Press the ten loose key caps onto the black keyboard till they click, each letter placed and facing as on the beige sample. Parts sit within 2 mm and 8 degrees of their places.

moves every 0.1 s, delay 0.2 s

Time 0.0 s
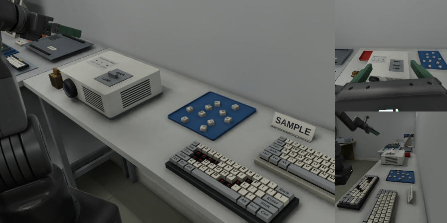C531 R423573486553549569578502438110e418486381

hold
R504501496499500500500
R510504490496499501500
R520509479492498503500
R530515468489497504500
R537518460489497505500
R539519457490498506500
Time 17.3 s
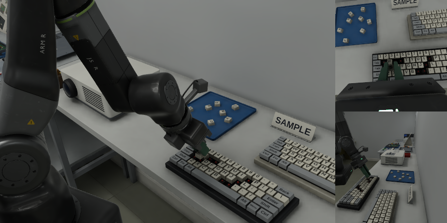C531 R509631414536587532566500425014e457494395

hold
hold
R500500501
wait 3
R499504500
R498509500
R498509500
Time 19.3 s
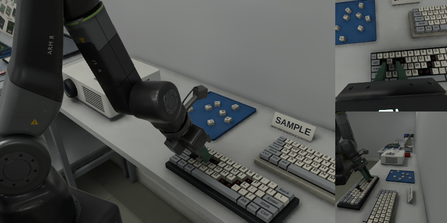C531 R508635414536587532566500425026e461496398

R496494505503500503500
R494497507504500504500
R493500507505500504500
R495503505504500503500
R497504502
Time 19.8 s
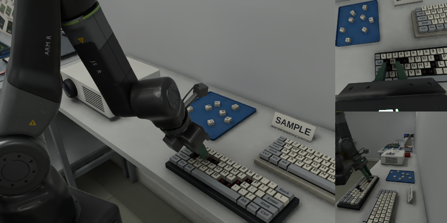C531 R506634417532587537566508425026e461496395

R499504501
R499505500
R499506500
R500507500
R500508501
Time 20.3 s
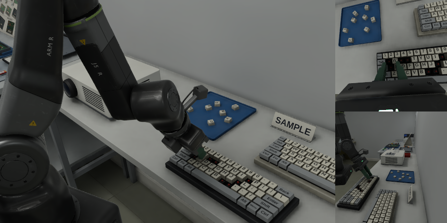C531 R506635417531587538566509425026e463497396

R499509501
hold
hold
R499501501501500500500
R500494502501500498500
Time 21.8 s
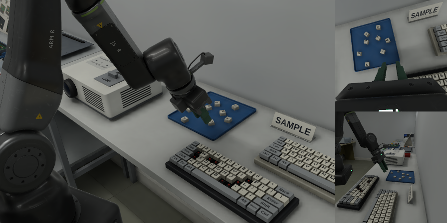C531 R513629448535589528555505417026e455497409

R505500518499504498500e507504506
R506501520500505498500e505506511
R508502531500508496500e505509519
R510504537500510494500
R511507542501511493500
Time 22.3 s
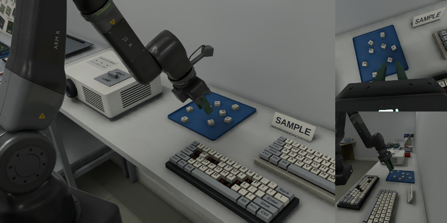C531 R516629460541588523546502411026e457500416

R512510545502512491500
R510512538502511492500
R507514526502507495500
R503510512502504497500
R501504503
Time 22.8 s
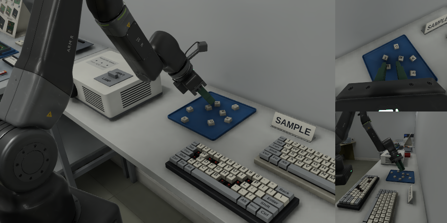C531 R521636481556581516528500404026e460511433

hold
hold
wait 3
R499498498
hold
R500499499
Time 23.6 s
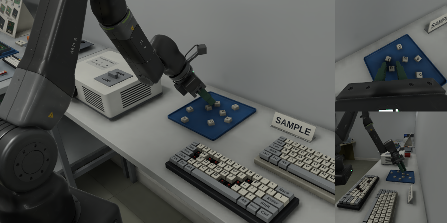C531 R521637482557580516526500404026e461512434

hold
hold
R498505500
R498510500500501500500
R499510499
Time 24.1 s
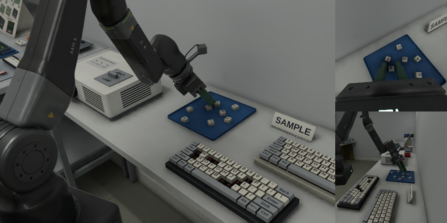C531 R522637482557580516526500404026e462512435

R499505499
R499501499
hold
hold
R500500500500500500474
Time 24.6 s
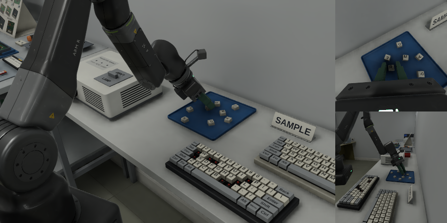C531 R521641482557580515526500403026e463514436

hold
hold
R499499499
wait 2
R499493499501500499500
R499482499502500498500
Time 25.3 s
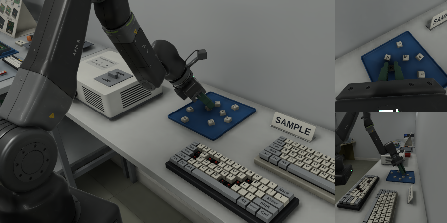C531 R521641482557581515526500403014e463514436

R499475497502499498500
R498476493502498499500
R498480484500496502500
R498485470497493506500
R497490458496490508500
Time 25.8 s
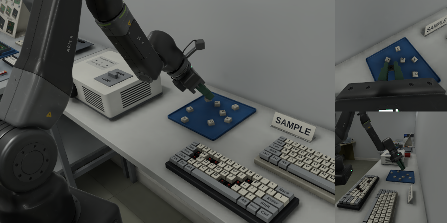C531 R521630478557580519529502404014e459507428

R495495451497488509500
R495498449498487508500
R495500449500488506500
R494500453501490504500e498492476
R495500462502492502500e495494487
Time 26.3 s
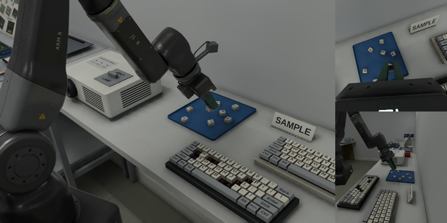C531 R520627453540588526549504413014e459499409

R495501469502494500500e498496489
R496501469501495499500e501497485
R496501462502494497500
R495502455503493495500
R494504452502494492500
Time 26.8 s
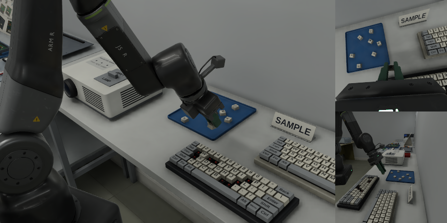C531 R519628433536586535560507420014e459496400

R495505454500496491500
R496506465499498493500
R497507477498499496500
R498505489498499498500
hold
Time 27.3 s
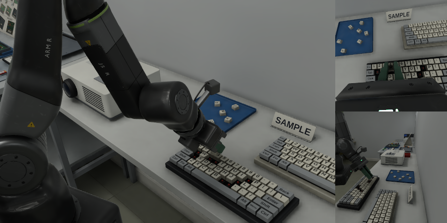C531 R518631411544581540566501425014e464497392

R499500500
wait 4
R499500501
hold
hold
R500504502
R500508502
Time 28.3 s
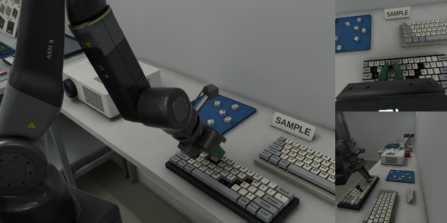C531 R517631411544581539566500425014e465497393

R499508502
R499506501
hold
R499501500
hold
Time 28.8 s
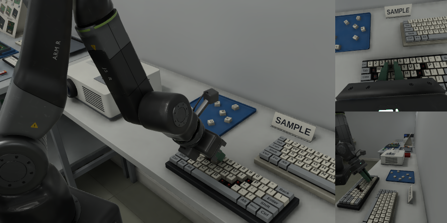C531 R518635412544581539566500425014e469499395

hold
R499500500500500500511
hold
hold
hold
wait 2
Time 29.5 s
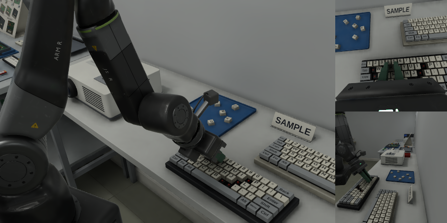C531 R518635411544581539566500425025e469499395

R499499500
R497496502502500501500
R495494505504500503500
R493497506505500504500
R493500506505500504500
R495502504
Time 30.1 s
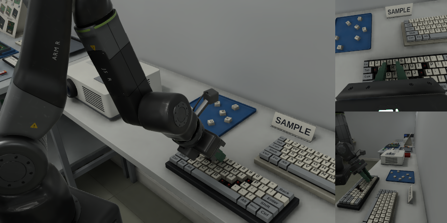C531 R516634413542580542566505425025e468499393

R498504502
R499504501
R499504501
R499506501
R500507501
